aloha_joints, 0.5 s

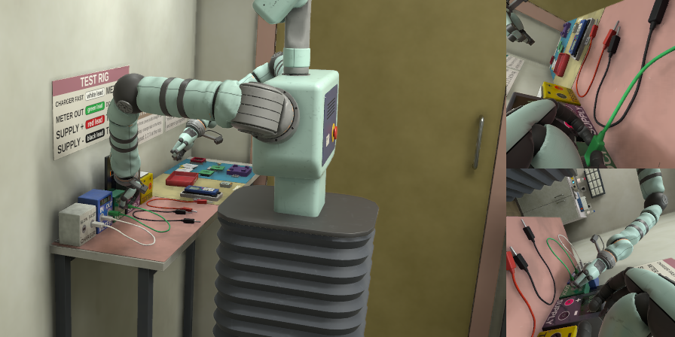R joints 63 91 -92 102 -14 44 28, 425 -310 133, 43 29 -86, -6 95 30, 7, tips 14 25 90, 15 54 92, 5 36 63. L joints 98 15 -125 76 32 1 50, 485 -86 38, 33 -3 -94, 4 100 -1, 4, tips 15 -27 90, 16 -48 92, 6 -38 52. Torso joints 335. Base. Camera -278 1605 651, 22 -94 -25, -97 -24 6
[1.712, 0.259, -2.176, 1.333, 0.566, 0.011, 0.873, 0.05, 0.015, -0.027, 0.090, 0.016, -0.048, 0.092, 0.006, -0.038, 0.052, 1.096, 1.584, -1.610, 1.787, -0.249, 0.761, 0.491, 0.09, 0.014, 0.025, 0.090, 0.015, 0.054, 0.092, 0.005, 0.036, 0.063, 0.335, 0.000, 0.000, 0.000]

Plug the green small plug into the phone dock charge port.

[1.713, 0.254, -2.179, 1.327, 0.567, 0.015, 0.874, 0.00, 0.016, -0.041, 0.084, 0.018, -0.036, 0.084, 0.006, -0.038, 0.053, 1.095, 1.584, -1.610, 1.784, -0.249, 0.765, 0.488, 0.08, 0.014, 0.025, 0.090, 0.015, 0.054, 0.091, 0.005, 0.036, 0.063, 0.335, 0.000, 0.000, 0.000]
